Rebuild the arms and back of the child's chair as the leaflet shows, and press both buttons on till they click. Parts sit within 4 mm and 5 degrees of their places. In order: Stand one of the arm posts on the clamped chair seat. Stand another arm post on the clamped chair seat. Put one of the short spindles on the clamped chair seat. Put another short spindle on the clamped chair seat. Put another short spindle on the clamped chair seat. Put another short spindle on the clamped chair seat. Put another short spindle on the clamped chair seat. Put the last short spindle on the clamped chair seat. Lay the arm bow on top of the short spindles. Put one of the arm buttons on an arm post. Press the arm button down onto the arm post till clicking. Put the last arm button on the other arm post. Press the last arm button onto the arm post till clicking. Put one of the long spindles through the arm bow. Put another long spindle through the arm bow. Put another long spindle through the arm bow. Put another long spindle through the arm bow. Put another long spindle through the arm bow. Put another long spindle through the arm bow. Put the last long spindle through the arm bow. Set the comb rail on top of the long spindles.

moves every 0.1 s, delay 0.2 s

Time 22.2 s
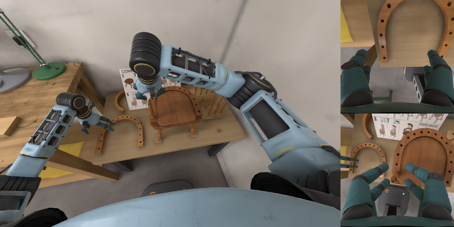C554 R482579335487590542595500531031t519476631i519523631m481523631r481476631e561557310 L404637322500600500599500514112t519566631i519434631m481434631r481566631e393592247 E492554

R559523538500504500500e548511489
R559524537500504499500e547512486
R559524537500504499500e544511484
R559524538500505499500e540509483
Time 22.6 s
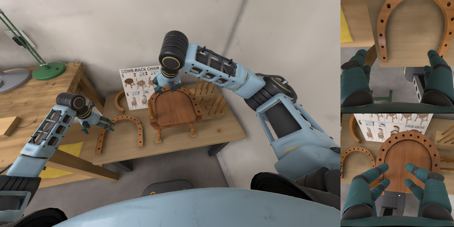C554 R500585347488590542596500527031t519476631i519523631m481523631r481476631e577560306 L403637322500600500599500514112t519566631i519434631m481434631r481566631e392592246 E492554

R559525538500505500500e536506483
R559525538500505500500
R559524538501504500500
R559524537501504500500
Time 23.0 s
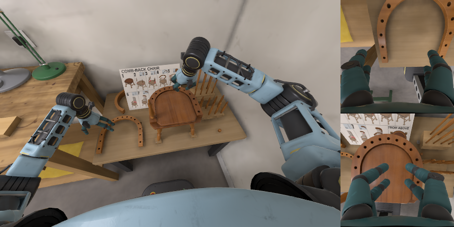C554 R519594360491590542598500522031t519476631i519523631m481523631r481476631e589563301 L403637322500600500599500514112t519566631i519434631m481434631r481566631e392592246 E492554

R559525537501504500500
R559527537500505500500
R555532535
R550540532501504500500e505507494
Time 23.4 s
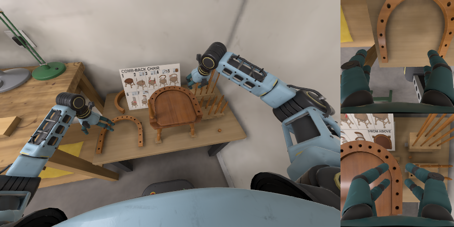C554 R539602373492590542599500517031t519476631i519523631m481523631r481476631e596564296 L403637322500600500599500514112t519566631i519434631m481434631r481566631e392592247 E492554

R541548526501503499500
R531555519
R519553511
R509545505501501500500
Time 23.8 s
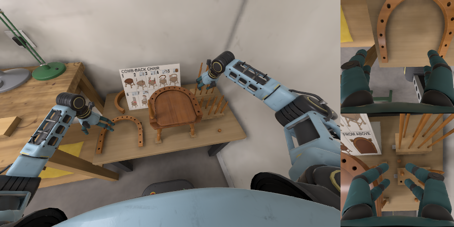C554 R552614382494591542599500514031t519476631i519523631m481523631r481476631e598567294 L403637322500600500599500514112t519566631i519434631m481434631r481566631e392592246 E492554

R503531501
R500517499
hold
hold
